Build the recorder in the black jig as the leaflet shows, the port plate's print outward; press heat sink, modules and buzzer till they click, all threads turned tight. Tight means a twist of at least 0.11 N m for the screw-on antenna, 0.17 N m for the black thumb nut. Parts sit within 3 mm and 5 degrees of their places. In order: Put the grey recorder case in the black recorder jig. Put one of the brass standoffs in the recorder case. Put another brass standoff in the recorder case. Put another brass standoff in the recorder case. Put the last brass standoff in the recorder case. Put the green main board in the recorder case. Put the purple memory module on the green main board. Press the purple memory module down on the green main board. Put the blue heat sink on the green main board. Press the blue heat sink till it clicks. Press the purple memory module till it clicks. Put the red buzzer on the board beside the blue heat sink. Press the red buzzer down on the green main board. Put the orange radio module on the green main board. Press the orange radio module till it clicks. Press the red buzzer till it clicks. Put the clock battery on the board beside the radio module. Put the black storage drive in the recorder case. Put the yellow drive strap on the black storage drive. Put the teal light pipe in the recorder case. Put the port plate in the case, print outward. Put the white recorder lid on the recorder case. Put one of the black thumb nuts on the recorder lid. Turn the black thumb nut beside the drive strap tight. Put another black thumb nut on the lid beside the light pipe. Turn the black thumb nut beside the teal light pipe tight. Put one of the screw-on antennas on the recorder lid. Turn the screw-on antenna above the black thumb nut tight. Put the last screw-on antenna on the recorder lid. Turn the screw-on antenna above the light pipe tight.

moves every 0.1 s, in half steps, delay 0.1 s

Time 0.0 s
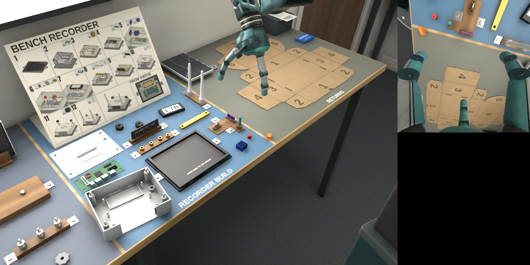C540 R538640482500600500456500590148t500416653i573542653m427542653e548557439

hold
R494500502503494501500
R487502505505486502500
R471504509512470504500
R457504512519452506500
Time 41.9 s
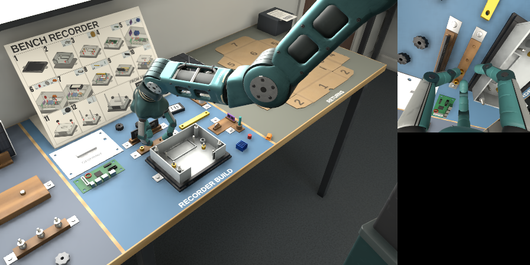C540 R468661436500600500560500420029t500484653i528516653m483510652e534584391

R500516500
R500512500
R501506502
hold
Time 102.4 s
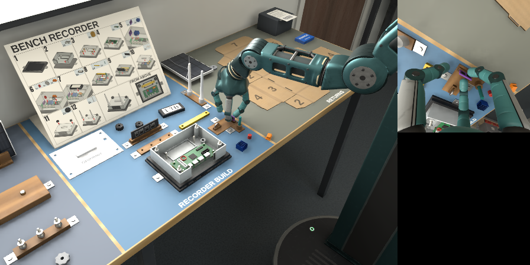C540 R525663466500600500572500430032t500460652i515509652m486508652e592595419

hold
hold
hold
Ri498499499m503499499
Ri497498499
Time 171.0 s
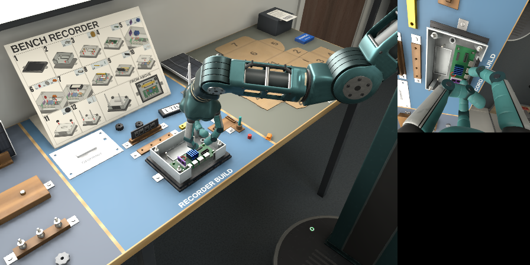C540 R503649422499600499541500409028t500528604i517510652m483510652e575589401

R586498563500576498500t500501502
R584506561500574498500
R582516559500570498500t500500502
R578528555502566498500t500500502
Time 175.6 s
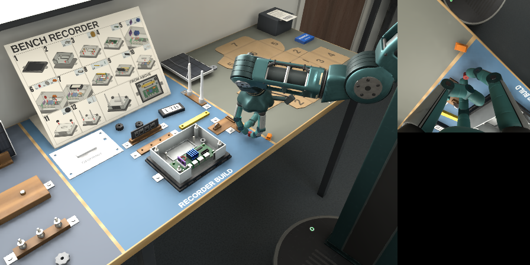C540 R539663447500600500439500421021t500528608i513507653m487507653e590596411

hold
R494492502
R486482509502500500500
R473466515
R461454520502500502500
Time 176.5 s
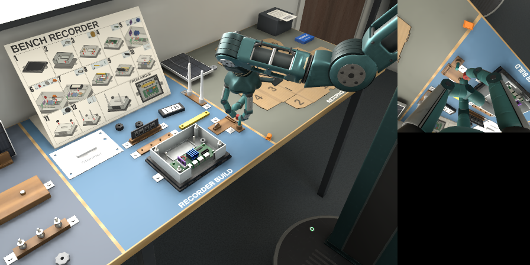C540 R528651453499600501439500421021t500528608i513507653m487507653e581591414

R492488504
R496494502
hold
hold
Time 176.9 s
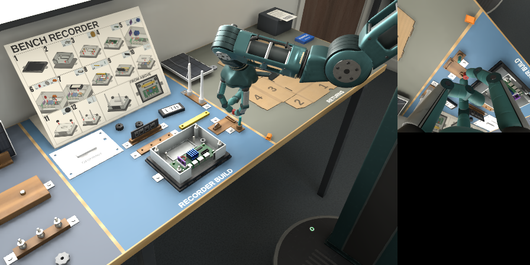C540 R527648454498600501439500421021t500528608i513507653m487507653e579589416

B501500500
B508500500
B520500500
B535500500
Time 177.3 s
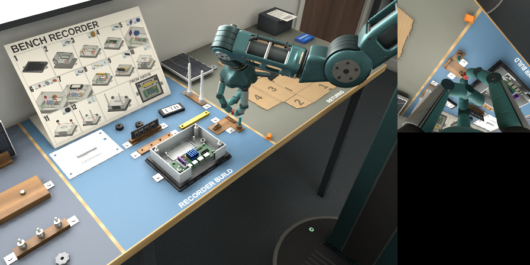C540 R526648453498600501439499421021t500528608i513507653m487507653e578589415

B548500500
B558500500
B563500500
B564500500
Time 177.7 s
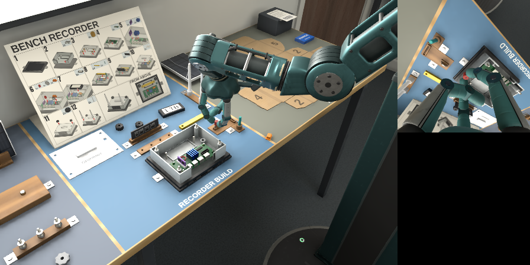C540 R511648438498600501439500421021t500528608i513507653m487507653e565589403

B560500500
B552500500
B540500500
B526500500
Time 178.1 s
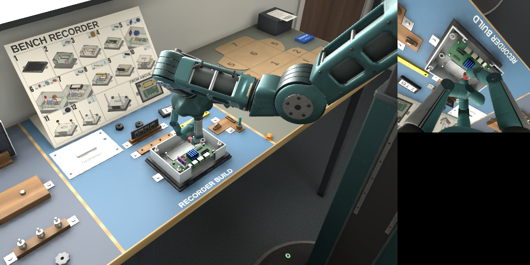C540 R494648422498600501439500421021t500528608i513507653m487507653e548589385

B512500500
hold
hold
hold
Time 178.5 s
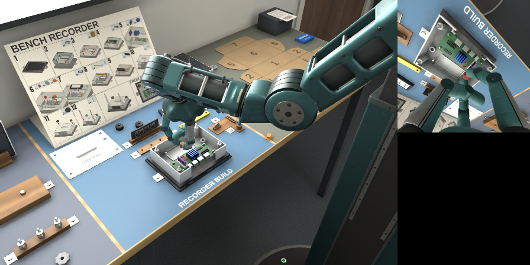C540 R491648419498600501439500421021t500528608i513507653m487507653e543589380

hold
hold
hold
hold
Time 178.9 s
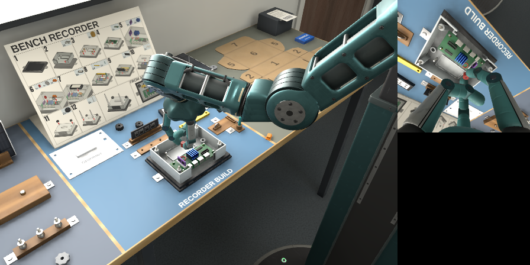C540 R491648419498600501439500421021t500528608i513507653m487507653e543589381

hold
R502508502
R502518500
R500528500
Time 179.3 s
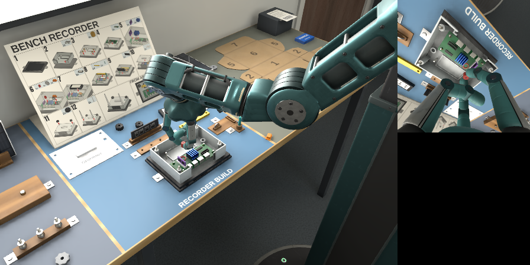C540 R491649419498600501439500421021t500528608i513507653m487507653e543589381

R502532500
R502530500
R502524500
R502512500
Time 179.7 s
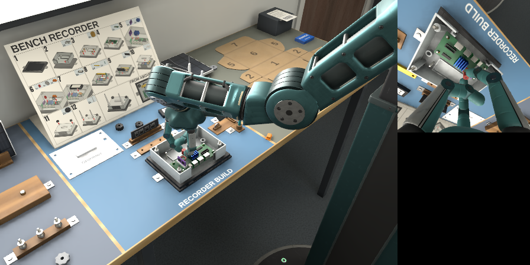C540 R492656419498600501439500421021t500528608i513507653m487507653e543589381

R500504500
hold
hold
R500500500
R498502500
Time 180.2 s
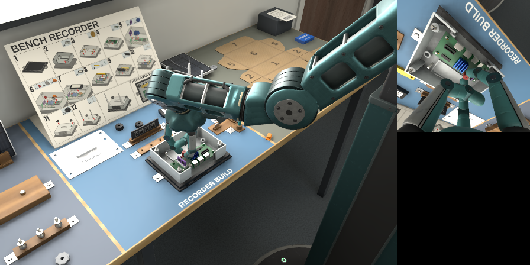C540 R492657419498600501439500421021t500528608i513507653m487507653e543589381

R498506500
R498510500498500498500
R498512500
R498510502
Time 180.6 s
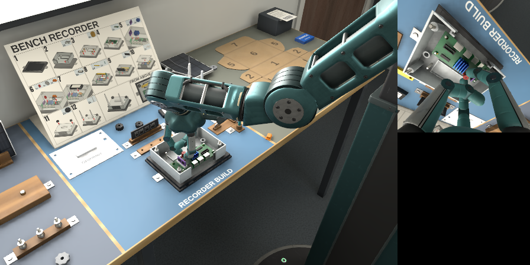C540 R491658419499600501439500421021t500528608i513507653m487507653e542588381

R500508500
R500506500
hold
hold
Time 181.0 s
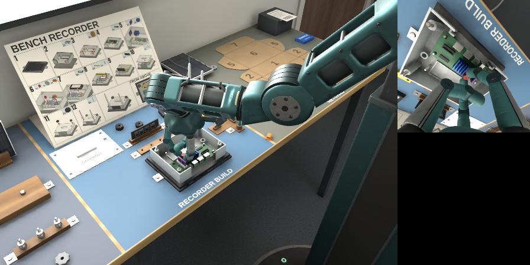C540 R491660419499600500439500421021t500528608i512507653m487507653e541587382

hold
Rt500500499i502501500m498501500
hold
Rt500500499
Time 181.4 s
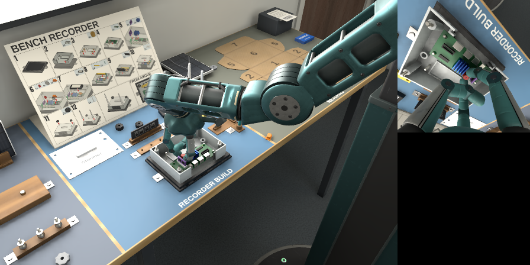C540 R491660419499600500439500421023t500528608i514508653m486508653e541587382

Rt500500498
Rt500500499
Rt500501500i501500500m499500500
Rt500501502
hold
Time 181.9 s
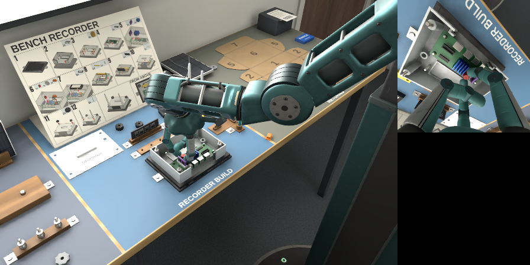C540 R491660419499600500439500421025t500529607i515508653m485508653e541587382

hold
R500496500
R500492500t500500499
R502484500
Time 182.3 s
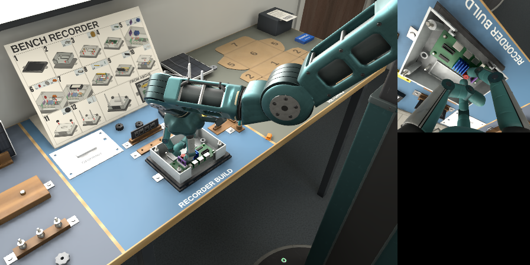C540 R491659419499600500439499421026t500529608i515509653m485509653e541587382

R502476500500498500500
R500470500500496500500t500500501
R498468498500492500500
R498474498500480500500
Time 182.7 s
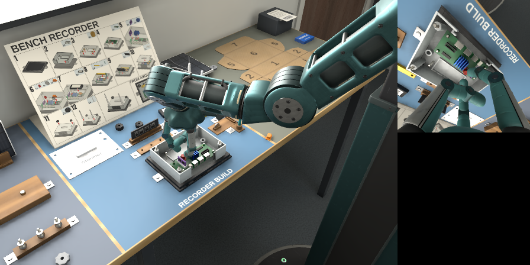C540 R491654419499600500440499420026t500529608i515509653m485509653e542588381

R498482498500468500500
R498492496500454498500
R496496496500446498500
R498500496500446498500
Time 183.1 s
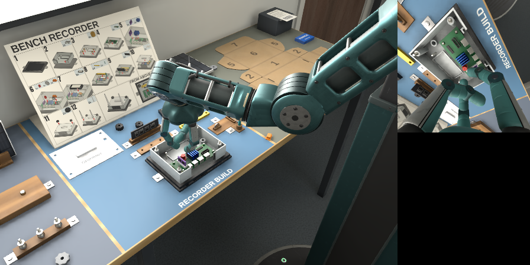C540 R490651419500600500463500407026t500529608i515509653m485509653e545591379

R498500496500452500500
R498500496500464500500
R498500498500476500500
hold
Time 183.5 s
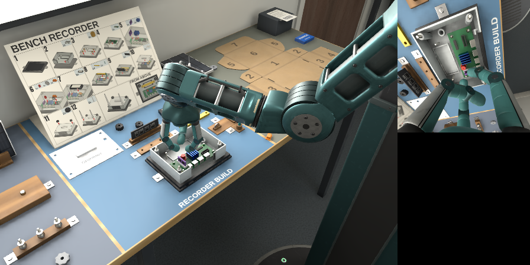C540 R490651418501600500492500400026t500529608i515509653m485509653e550594377

R500500500
hold
hold
Rt500489526i499499479m501499479
Rt500473543i501501463m499501462
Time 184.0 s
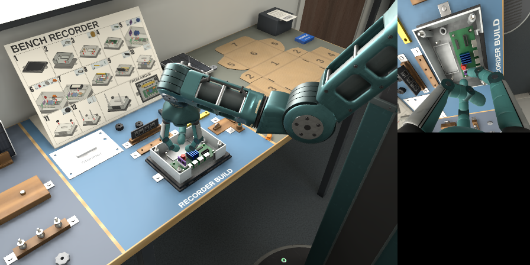C540 R490651418500600500495500400025t500529609i514508652m486508652e551594377

Ri503502469m497502468
Rt500480520i505503480m496503480
Rt500491507i503502494m497502494
Rt500497502i502501496m498501496
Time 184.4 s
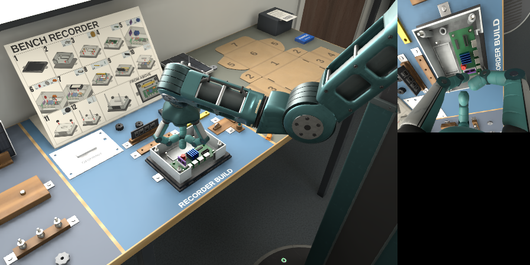C540 R490651418500600500495500400010t500503651i516509615m484509615e551594377

Rt500498501
hold
hold
R500502498508500500500
R500504496518498499500
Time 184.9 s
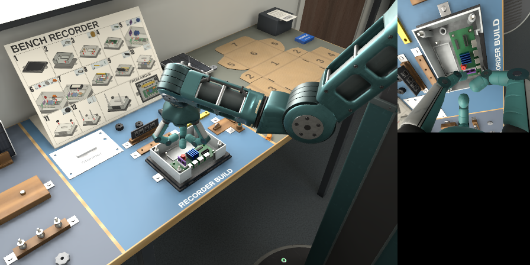C540 R490651418500600500495500400010t500500652i517510613m483510613e551594377

R502510490532498499500
R502514488544500498500
R499518486554500498500
R500522488554500498500
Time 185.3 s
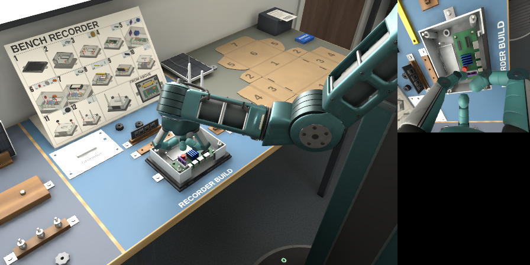C540 R490653417501598520496520402010t500500652i517510613m483510612e553596372

R498522490542500498500
R498520494526500499500
R500518498514500499500
R502516502
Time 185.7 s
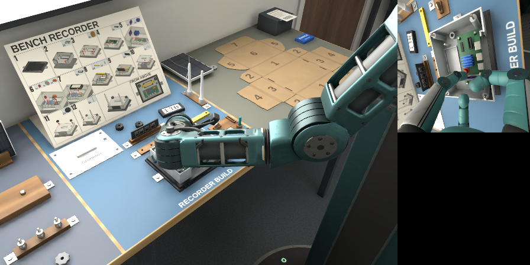C540 R490657416502588548496548412010t500500652i517510613m483510612e551595367

R502514502
R504520502
R504524502
R504528502t500499501
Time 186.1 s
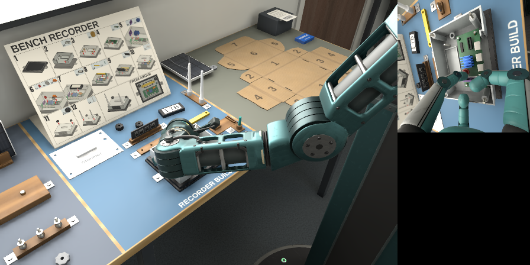C540 R490658416502586551496551414010t500500652i517510613m483510612e549595366

R504530504
hold
Rt500499502
hold
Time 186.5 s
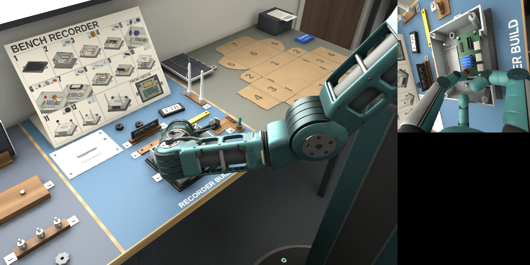C540 R490658416501585552495552415010t500501651i517510613m483510612e549594366

hold
R504526504t500498503
R504520502
R502512502494500498500
R502500502492500498500
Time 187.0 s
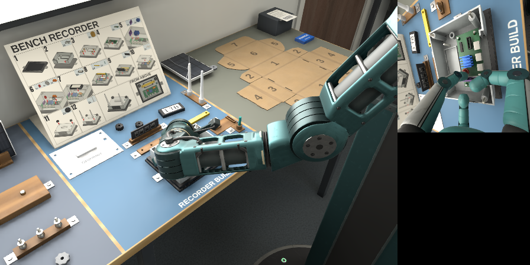C540 R490658416502586551496551414011t500501652i517510613m483510612e549594366

R502490506486500499500t500498502
R500480508476500501500t500498501
R500472510462500501500t500500499
R502474510452500502500t500501498
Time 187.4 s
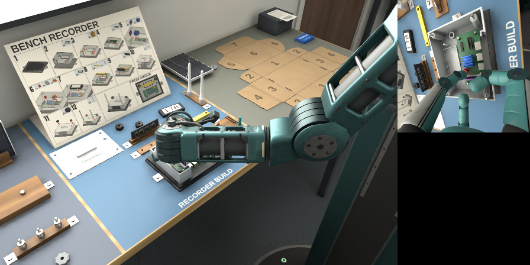C540 R490655416502592540496540409011t500498654i517510613m483510612e552596368

R500478512450500502500
R498484512452500504500
R498490508464500501500
R500494504476500501500
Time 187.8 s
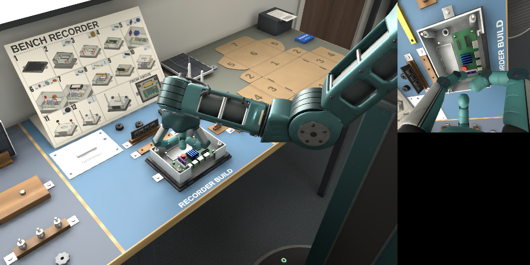C540 R490652418500600507495507400010t500500652i517510613m483510612e552595374

hold
R502500500496500500500
hold
hold
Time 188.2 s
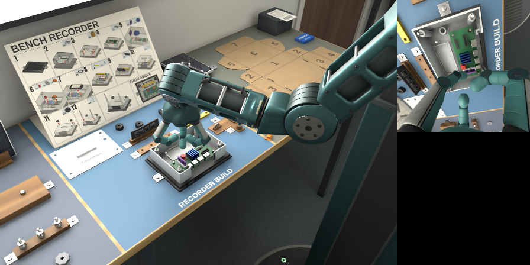C540 R490651418500600500495500400010t500500652i517510613m483510612e551594377

Rt500503497i491495503m509495503
R500500500t500490501
Rt500483503i491495503m509495503
Rt500483503i492495502m508495503
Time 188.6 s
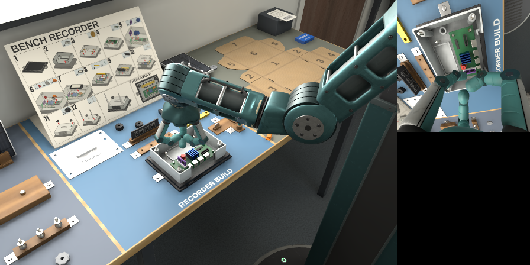C540 R490651418500600500495500400002t500495652i510506616m490506616e551594377

Rt500483502i494497504m506497504
Rt500483501i495497504m504497505
Rt500489499i496498505m503498505
Rt500496498i498499505m502499506
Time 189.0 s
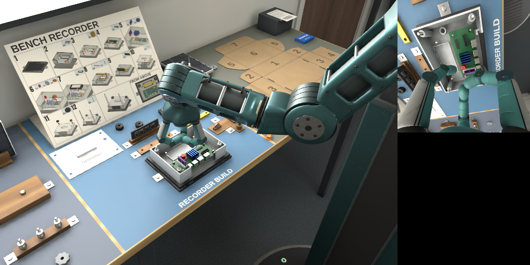C540 R490651418500600500495500400014t500472655i508505625m492504624e551594377

Rt500502497i499499506m501499506
Rt500504497i500500506m500500506
Rt500505497i502501507m498501507
Rt500505496i503502507m497502507
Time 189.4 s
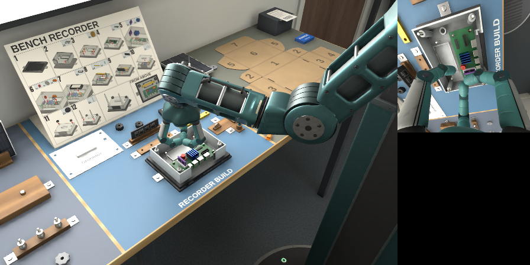C540 R490651418500600500495500400013t500474651i508505634m492504633e551594377

Rt500485500i490494501m510494501
Rt500494498i498499505m504498504
Rt500519497i501501506m501500505
Rt500526495i505503507m497502506
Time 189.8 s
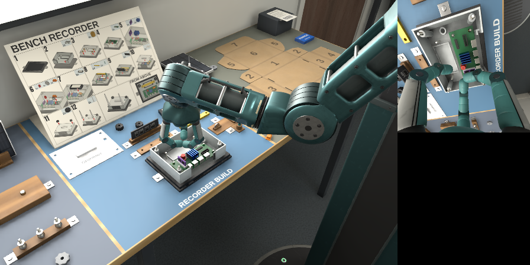C540 R490651418500600500495500400015t500469649i508504642m494504641e551594377

Rt500530487i505503506m496502506
Rt500529480i506503506m495503506
Rt500526477i506503505m495503506
Rt500522475m496502504
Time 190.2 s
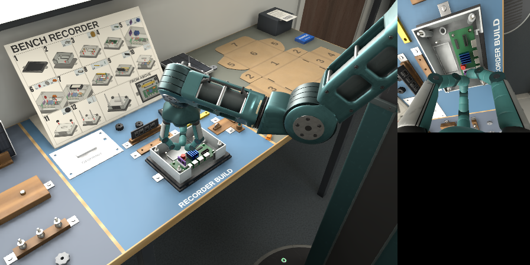C540 R490651418500600500495500400010t500509633i514508650m488507649e551594377

Rt500515480i502501502
hold
hold
R512498506500502500500t500501496m500500501
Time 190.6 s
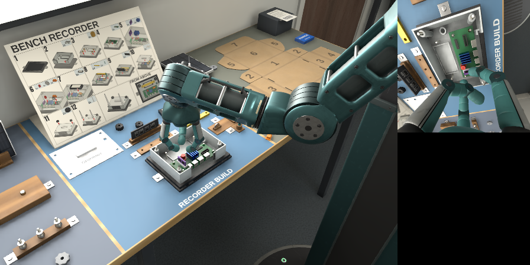C540 R490651418500600500495500400027t500528609i517510653m485509652e551594377

R529496513500504500500t500500496
R553494526500508500500t500499496
R575492537500510500500
R598492548500514500500
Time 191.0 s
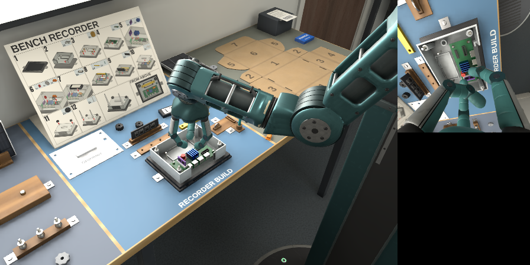C540 R497650421500600500492500400027t500528604i517510653m484509653e555596377

R612492554500516500500
R618494557500518500500
R616500556500516500500
R608510554502516498500t500501501
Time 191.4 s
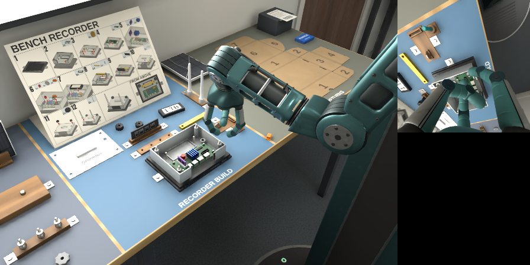C540 R520649432499600500480499402027t500528604i517510653m485509653e568601377

R602518550502514498500
R594530546500514498500t500501502
R586538541500512500500t500500502
R573540535502510498500t500500502
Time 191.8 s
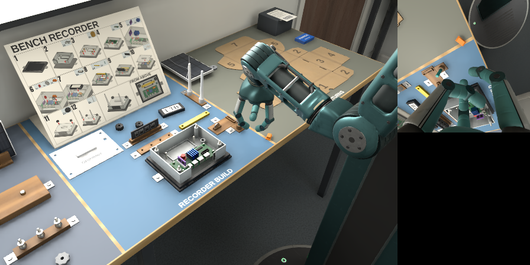C540 R540653442500600499471499404028t500529606i517510653m485509653e577602376

R561538530502510498500t500500502
R543526522
R527518513500504500500
R512508506
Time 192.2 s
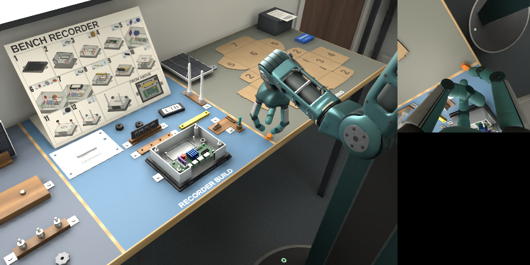C540 R552660448500600500465500406028t500529608i517510653m485509653e580603376

hold
R500500500502500500500
hold
hold
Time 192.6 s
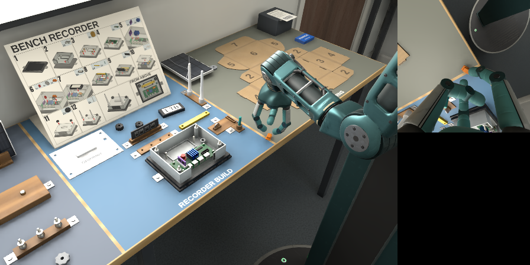C540 R553661448500600500465500406028t500529608i517510653m485509653e581603376

R500502500
R500504500
R502512500
R502516498500502500500
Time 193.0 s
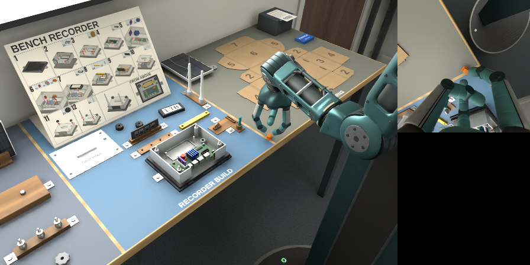C540 R553661449500600500465500406028t500529608i517510653m485509653e581603375

R502520498
R500518498
R500514500
R500508500
